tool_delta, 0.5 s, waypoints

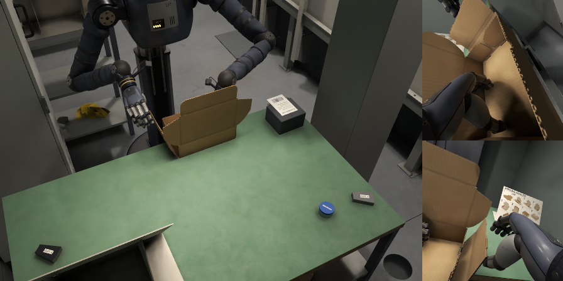R -231 1009 1102, 42 84 -34, 16 -44 -88, 57, tips 15 11 124, 21 83 125, 4 83 125, -12 83 122, -28 86 109. L 1 1133 1154, 16 96 -23, 76 3 65, 81, tips 13 2 124, 20 -94 125, 4 -94 125, -13 -95 121, -27 -96 107. Base. Camera 1150, 0 71 70, 100 0 0

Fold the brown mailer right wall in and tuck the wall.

R543495525530505480462t503533493i500482498m500489499r500495500l500496500 L502503515497501500498t502498501i501501500m500500500r500500500l500499499 B500500500
